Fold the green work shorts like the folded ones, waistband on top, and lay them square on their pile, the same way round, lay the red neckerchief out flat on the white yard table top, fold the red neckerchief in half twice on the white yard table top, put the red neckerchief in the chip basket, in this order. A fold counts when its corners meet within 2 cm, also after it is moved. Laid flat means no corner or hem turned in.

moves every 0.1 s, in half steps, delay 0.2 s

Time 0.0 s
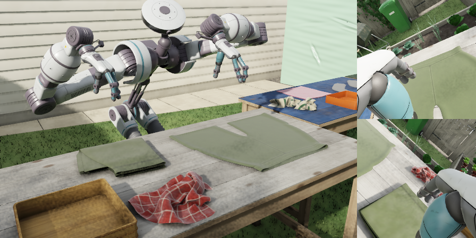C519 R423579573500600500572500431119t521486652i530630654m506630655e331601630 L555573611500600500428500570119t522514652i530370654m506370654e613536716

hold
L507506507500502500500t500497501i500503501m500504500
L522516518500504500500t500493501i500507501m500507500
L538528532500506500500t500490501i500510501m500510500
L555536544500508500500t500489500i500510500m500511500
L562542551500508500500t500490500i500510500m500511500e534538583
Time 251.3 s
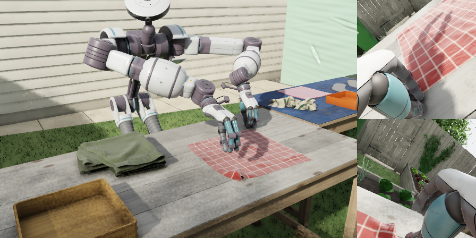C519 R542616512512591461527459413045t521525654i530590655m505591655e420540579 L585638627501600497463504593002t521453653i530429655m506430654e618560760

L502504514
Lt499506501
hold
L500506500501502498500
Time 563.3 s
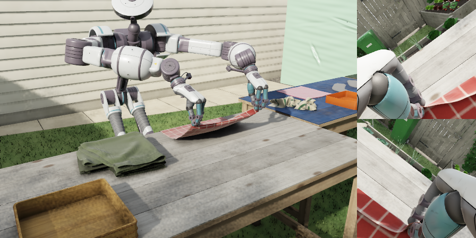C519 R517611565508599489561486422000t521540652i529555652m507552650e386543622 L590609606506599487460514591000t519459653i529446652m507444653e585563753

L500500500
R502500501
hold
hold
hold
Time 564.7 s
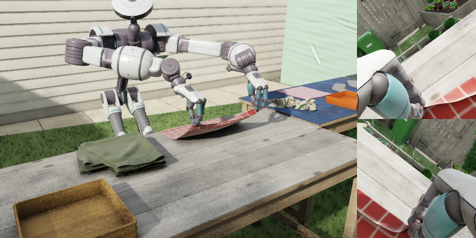C519 R517611565508599489561486422000t521540652i529555652m507552650e386543622 L590609606505599487460514591000t519459653i529446652m507444653e585563753

R478476534495502497500e464484502 L476476537494500498500
R480480535493500495500 L478478538492500497500
R479484537492500494500 L477482540491500496500
R479488539491498491500 L477484540489502495500
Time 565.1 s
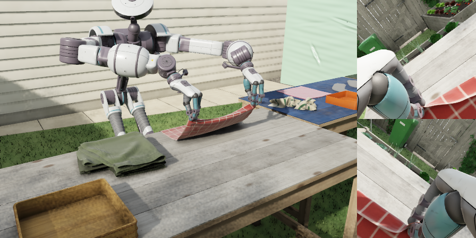C519 R514606571511598485560481422000t521540652i529555652m507552650e379541622 L587604612508598483461518590000t519459653i529446652m507444653e587563760

R478488538490498490500 L475486541486502495500
R478488538490496490500e456506503 L477486543486502495500e511500557
R477488540489496492500e455504505 L477488543486502495500
R478490541489498492500e458510504 L477490543487502494500
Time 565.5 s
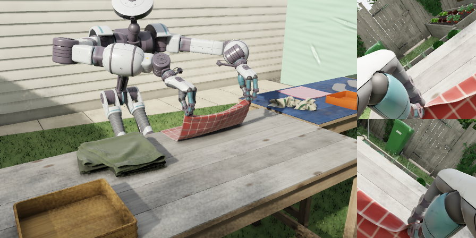C519 R510603578517596479559473424000t521540652i529555652m507552650e370542622 L582601619511596475463527589000t519459653i529447652m507444653e590564771

R478494541490498490500e462514505 L476496544489502495500
R478498538490498490500e459518505 L475498541486500495500
R478498538486496488500e458520507 L477498543485500494500
R475510541486498488500 L475508546483502493500
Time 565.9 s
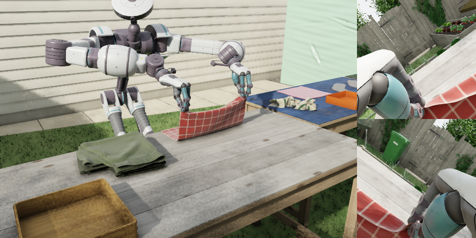C519 R505601586523593471558463428000t521540652i529554652m507552650e362544623 L578599628515593466465537586000t519459653i529447652m507444653e592565781

R477508543485498487500 L476506544481502492500
R475512541485498487500 L476514544480502493500
R477512540485496487500e461536509 L477514543480502493500
R477514540485496487500e466536510 L477514543481502492500
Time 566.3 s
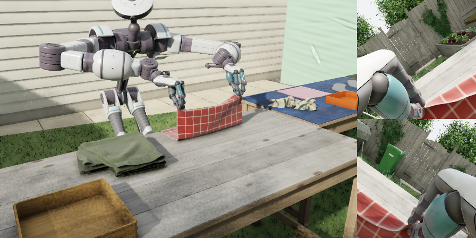C519 R501601593531587463556452433000t521540652i529554652m507552650e354549625 L573599636519587455467549581000t519459653i529447652m507444653e592568793

R478514541485498487500e471534509 L477516543481502492500
R477516540483498486500 L475518541480502493500
R478520538483498486500 L477520540480502493500
R478524538483496486500 L478524541480500491500
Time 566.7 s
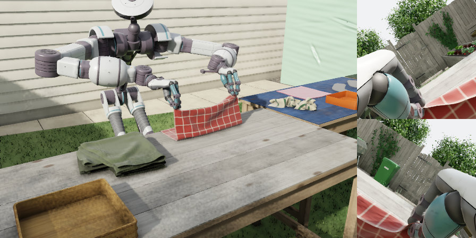C519 R497603601540580455552440440000t521540652i529554652m507552650e347557627 L569601644523580444471561574000t519459653i529447651m507444653e591572804

R479524537483498486500 L479526539480500491500
R478526534484498484500e478544514 L481530538480502493500
R480530532486498485500e481540513 L483532534480502493500
R481532531485498487500e484540513 L481534533480502493500
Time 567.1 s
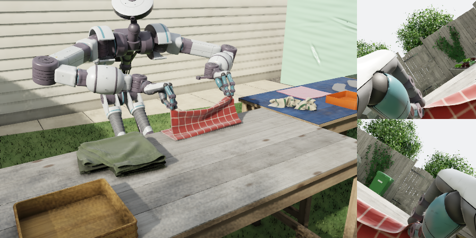C519 R492606608548569447547428448000t521540652i529554652m507552650e342566629 L564605652527569433475572565000t519459653i529447651m507444653e589577813

R484530530486498488500e486540512 L481534531483502493500
R486526527488498489500e490534510 L486530527485502494500
R489520519491498491500 L490522517489500495500
R494514513495498494500 L494516513492500497500
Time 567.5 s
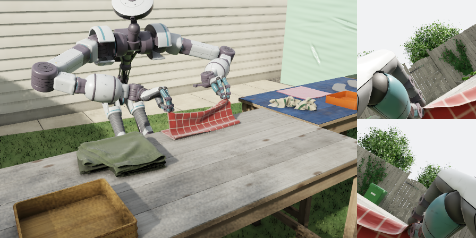C519 R489611614555559441540419457000t521540652i529554652m507552650e338574632 L560610659528559424480581555000t519459653i529447651m507444653e586581820

R497508505
R499504502498500499500 L500504503
hold
hold
